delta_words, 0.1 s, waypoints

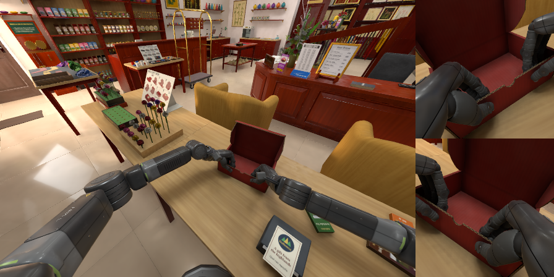R 203 540 365, -37 89 27, 30 -15 94, 0, tips 16 39 123, 21 52 126, 3 48 123, -13 47 121, -25 51 110. L 112 542 420, 41 89 -22, -71 15 -69, 0, tips 16 -40 124, 20 -54 126, 4 -50 124, -13 -47 122, -27 -50 109. Base. Head 2 38. Camera 1400, 0 64 77, 100 0 0

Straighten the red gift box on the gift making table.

R up 4 near 1 tipleft 1t501499500i499501500m500500500r500500500l500500500 L left 1 down 4 away 1 tipnear 1 open 1t503470484i499520491m501508496r501501500l495500500 B500500500 E502500
